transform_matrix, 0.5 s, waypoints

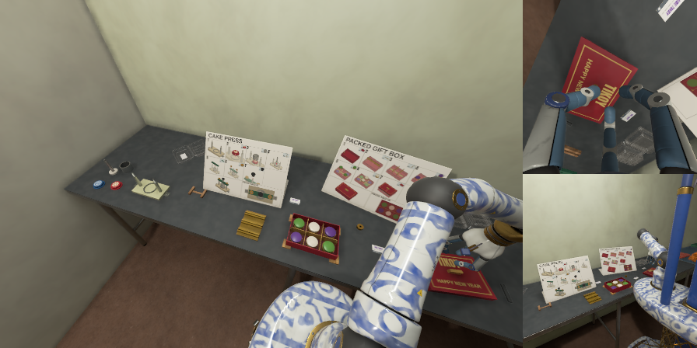R 465 -380 129, 1 4 -100, 99 15 2, 31, tips 0 -24 147, 20 12 147, -20 12 146. Base. Camera 16 175 813, 65 21 -73, 31 -95 0
matrix: -0.148 0.989 0.013 0.465 0.988 0.148 0.039 -0.380 0.037 0.019 -0.999 0.129; gripper: 0.031; thumb: 0.000 -0.024 0.147; index: 0.020 0.012 0.147; middle: -0.020 0.012 0.146
base: 0.000 0.000 0.000

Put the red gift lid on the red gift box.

matrix: -0.182 0.983 0.006 0.464 0.983 0.182 0.001 -0.442 0.000 0.006 -1.000 0.075; gripper: 0.032; index: 0.021 0.012 0.147
